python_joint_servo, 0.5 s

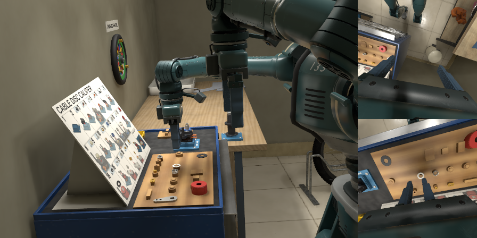R joints 89 46 -84 105 91 -96 63, 447 -194 88, -2 0 -100, 7 100 -1, 25. L joints 133 50 -98 119 -54 99 -110, 326 183 263, 0 0 -100, 0 100 0, 110. Torso joints 455. Base. Camera 419 953 466, 1 -97 -26, -100 1 -8
right.servo_j([1.547, 0.802, -1.459, 1.830, 1.593, -1.680, 1.103])
right.gripper.move(0.025)
left.servo_j([2.319, 0.874, -1.707, 2.076, -0.940, 1.725, -1.923])
left.gripper.move(0.110)
torso.move(0.455)
base.move(0.000, 0.000, 0.000)

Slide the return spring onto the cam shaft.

right.servo_j([1.493, 0.632, -1.478, 1.765, 1.521, -1.627, 1.203])
left.servo_j([2.318, 0.875, -1.707, 2.077, -0.941, 1.725, -1.922])
